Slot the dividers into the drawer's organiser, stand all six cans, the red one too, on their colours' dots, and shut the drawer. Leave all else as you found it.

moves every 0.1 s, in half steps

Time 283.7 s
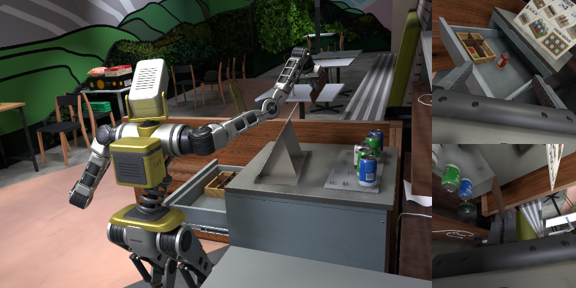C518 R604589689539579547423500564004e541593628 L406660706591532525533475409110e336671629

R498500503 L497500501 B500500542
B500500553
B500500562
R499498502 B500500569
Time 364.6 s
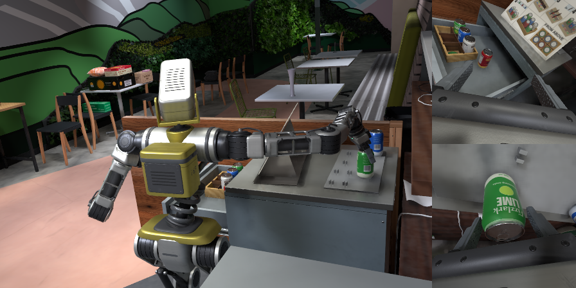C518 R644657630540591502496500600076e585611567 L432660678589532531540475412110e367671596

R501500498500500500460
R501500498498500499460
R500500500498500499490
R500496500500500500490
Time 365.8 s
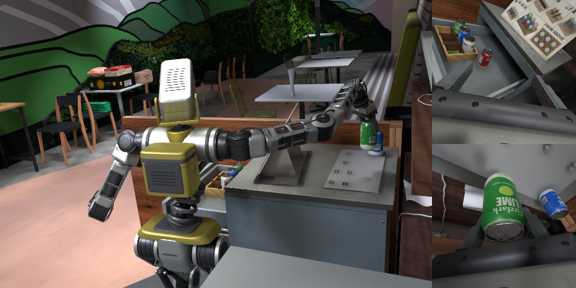C518 R650626640539592511472500596065e584603582 L432660678589533531540475412110e367671596

R487406556501468498500
R467410560500468500500
R454416561498468499500
R447420558501468498500
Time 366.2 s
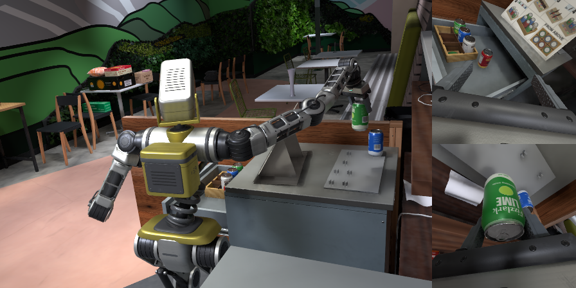C518 R643607652535592520450500587065e578591595 L432660678589533531540475412110e367671596

R441422552501470498500
R437422544500470500500
R437422537500472500500
R442426526500474500500
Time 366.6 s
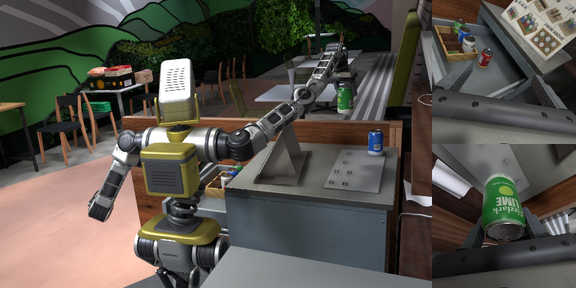C518 R630591661530591527432500574065e572582603 L432660678589532531540475412110e367671596

R454442515500480500500
R468460508500486500500
R485480504500492500500
R494492501
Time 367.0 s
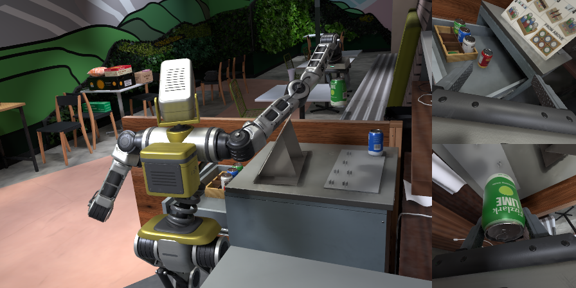C518 R624584663527592530426500567065e567575605 L432660678589532531540475412110e367671596

hold
hold
B500500501
B500500507
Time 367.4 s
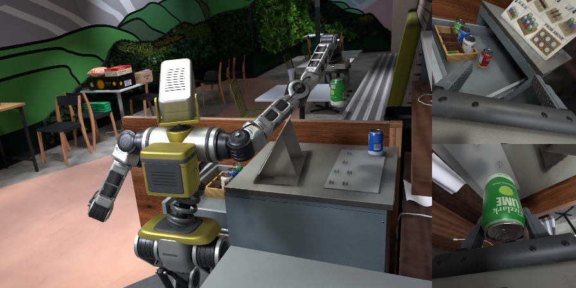C518 R624584663527591530426500567065e567575605 L432660678589533531540475412110e367671596

B500500517
B500500530
R496496502 L497500501 B500500542
B500500553
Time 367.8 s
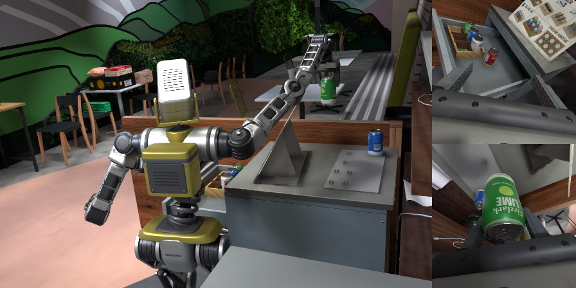C518 R615584680524592532419500559065e564575614 L422660675586532540548475416110e365671589

R496496502 B500500562
L498500499 B500500569
R497498501 B500500574
B500500577
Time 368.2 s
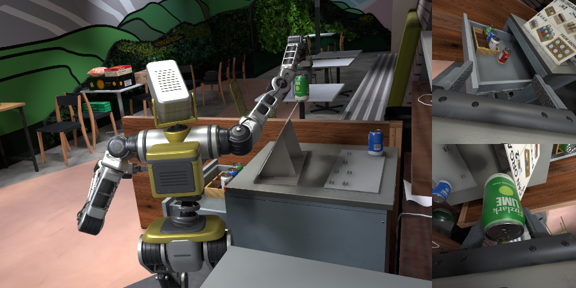C518 R590585711517592537409500541065e554575636 L402660666576533557565475428110e365670571

B500500578
R498496499 B500500577
B500500573
B500500567
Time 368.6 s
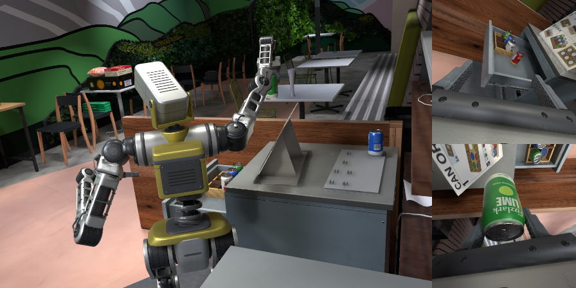C518 R556584738508592539402500520065e538575657 L384660652561532572579475444110e369670551

B500500560
R501498498 B500500551
B500500541
R502498497 B500500529
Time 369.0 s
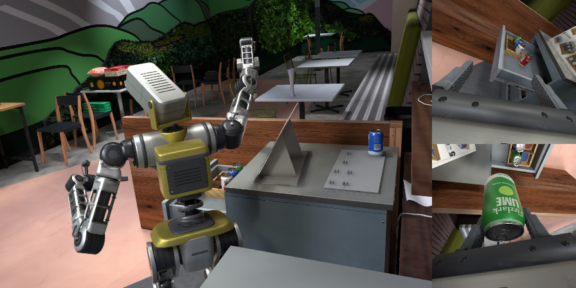C518 R532584751503592540400500506065e525575669 L374660641550532580586475456110e374670538

L502500501 B500500516
R505498496
L502500501
hold
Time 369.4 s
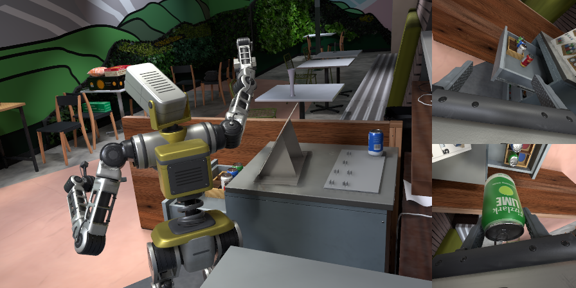C518 R530585752502591540400500504065e523576671 L373660640549533581587475458110e375671536

hold
hold
R490512508500498500500
R476530518500496500500
R463552530500492500500
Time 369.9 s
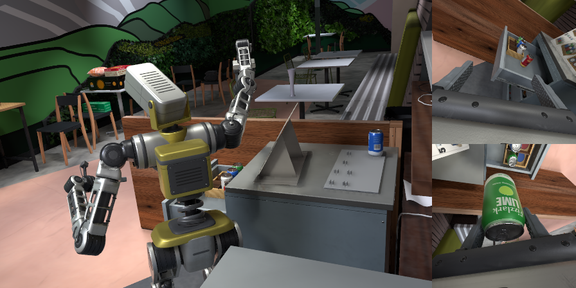C518 R528588754501591540400500503065e523578672 L373660640549532581587475458110e375671536

R453566538500490500500
R445576543500488500500
R441578542500486500500
R440580539500486500500
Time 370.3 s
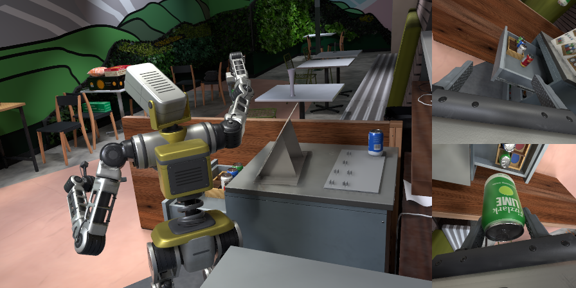C518 R517604763498592540400500494065e520586677 L373660640549533581587475458110e375671536

R438580535500486500500
R437584530500482500500
R437584523500478500500
R437584516500476500500
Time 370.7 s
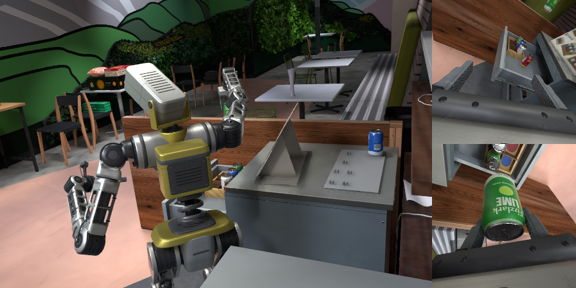C518 R504622770493592540402500481065e514595680 L373660640549533581587475458110e375671536

R434584509500472500500
R432586501500468500500
R435588493500468500500
R441588484500468500500e514558497
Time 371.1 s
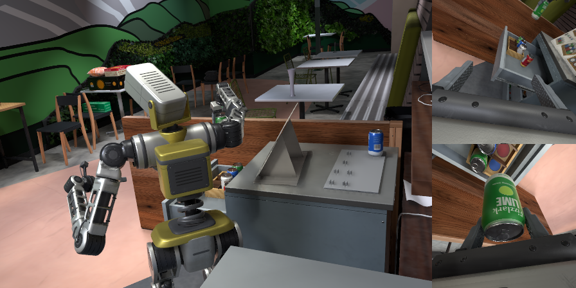C518 R489641771484592537408501460065e512607682 L373660640549533581587475458110e375671536

R445590478499468502500e519552493
R455592470499484502500
R464594464500502500500
R473592458500510500500
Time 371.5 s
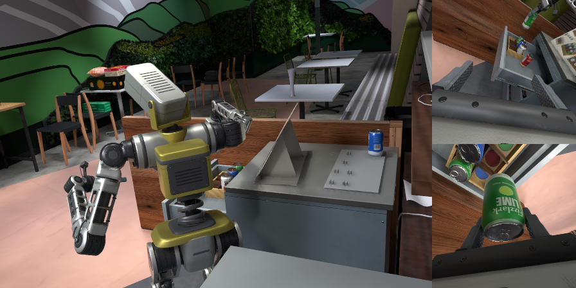C518 R479662765480591535414500449065e518620680 L373660640549533581587475458110e375671536

R478592454500512500500
R485594454500514500500
R487598458499512502500
R493596471499508502500
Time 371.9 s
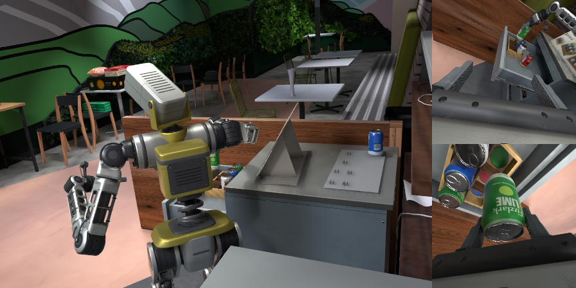C518 R475683756483591537410500457065e524632675 L373660640549532581587475458110e375671536

R496590485
R497570493
R499548497
R501520498
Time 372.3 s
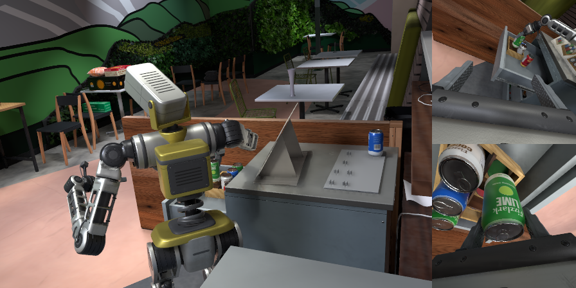C518 R475699754483591537409500459065e522639673 L373660640549533581587475458110e375671536

R499506497
hold
hold
R498510506
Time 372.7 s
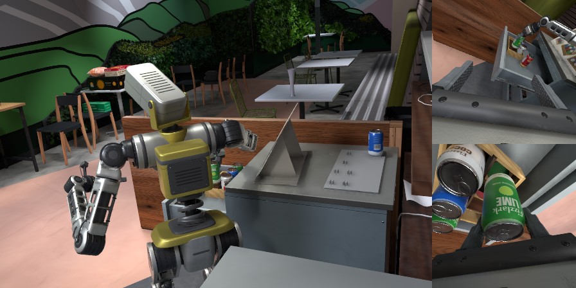C518 R475700754483591537409500459065e522639673 L373660640549533581587475458110e375671536

R498526511
R497544508e474508502
R499552502
R502550501
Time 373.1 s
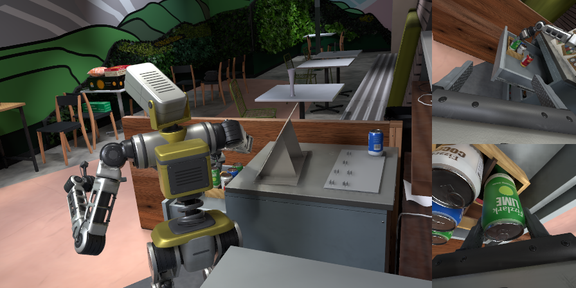C518 R474710755483591537409500459065e516641673 L373660640549533581587475458110e375670536

R500544500
R501534498
R501526498501500498514
R500512500501500498512
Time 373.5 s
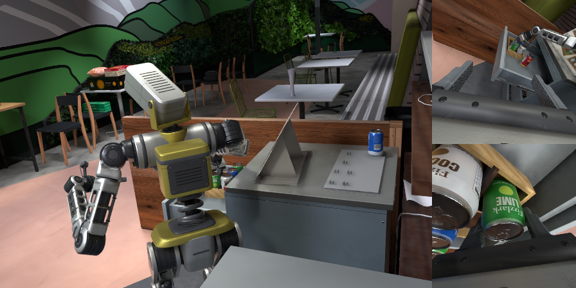C518 R474717756483591537409500459078e512644672 L373660640549533581587475458110e375670536

hold
hold
R501498498
R503484492
R507464486
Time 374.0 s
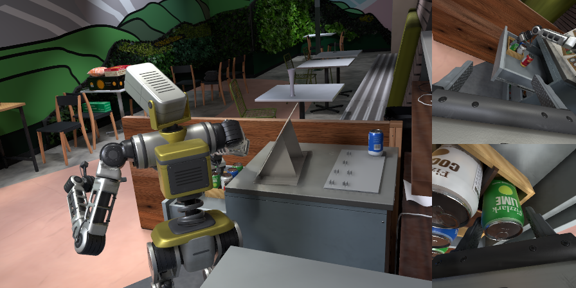C518 R474716755484591537409500459077e513644672 L373660640549532581587475458110e375670536

R516438477
R522418474499502502500
R534406489499508502500
R543404507500514500500e547456502
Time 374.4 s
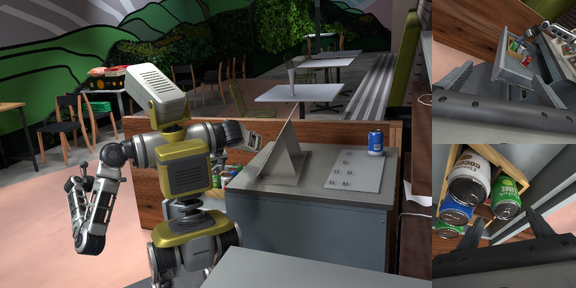C518 R479700751484591538408500461077e528639671 L373660640549532581587475457110e375670536

R548402518500516500500
R550404519500516500500
R552404520500518500500
R552406520500518500500
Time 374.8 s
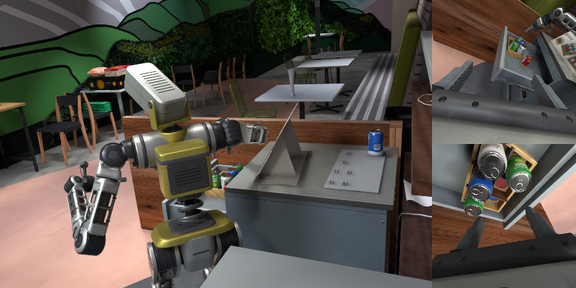C518 R490679755489591540404500473077e534630672 L373660640549532581587475458110e375671536

R553404518500518500500
R554406517500516500500
R552406516500516500500
R552406516500518500500
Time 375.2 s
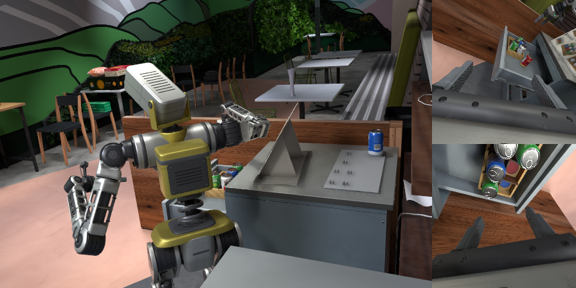C518 R501659758494591541401500485077e537622672 L373660640549532581587475458110e375671536

R552404516500518500500
R554404512500518500500e497452508
R555406508501516498500e501446506
R555406503501516498500e501450503
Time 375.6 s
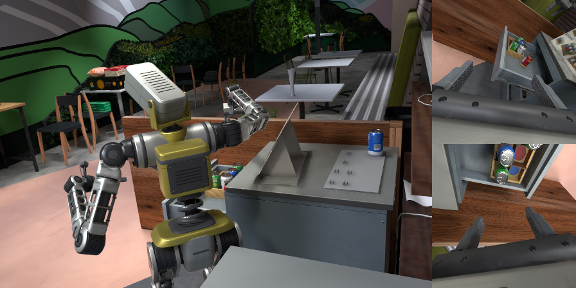C518 R512638761499591542400500498077e537612674 L373660640549532581587475458110e375670536

R559408498500516500500
R558410496500516500504
R562410491501516498500
R564412487501518498500
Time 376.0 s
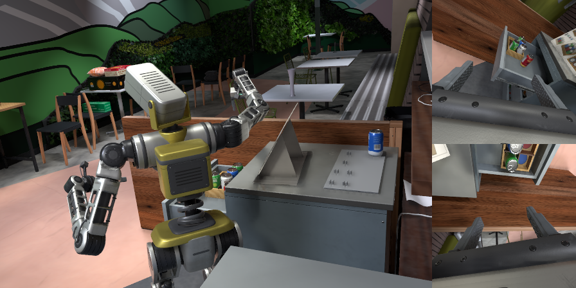C518 R525619760504591542400500510081e536602674 L373660640549532581587475458110e375671536

R565412486500520500500
R563414484500520500500
R560418482501518498500
R558426481501516498500
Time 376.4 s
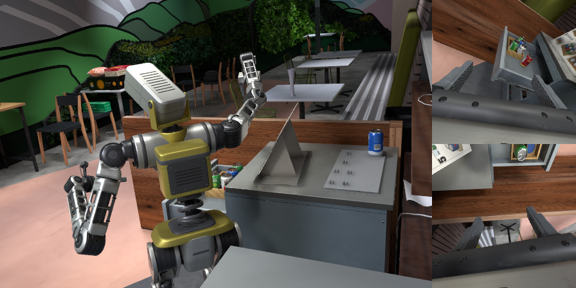C518 R539600756510591541403500524081e533590673 L373660640549532581587475458110e375671536

R546442485501512498500
R531462489501510498500
R515482496
hold
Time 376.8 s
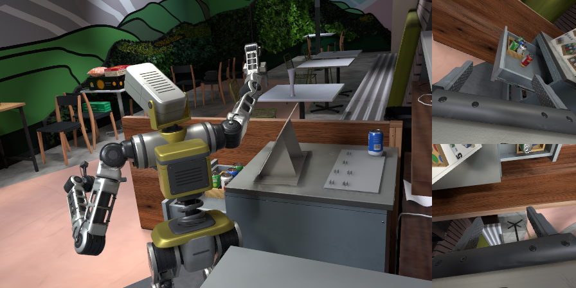C518 R546591753513590541405500530081e530582672 L373660640549532581587475458110e375671536

hold
hold
B500500495
B500500483
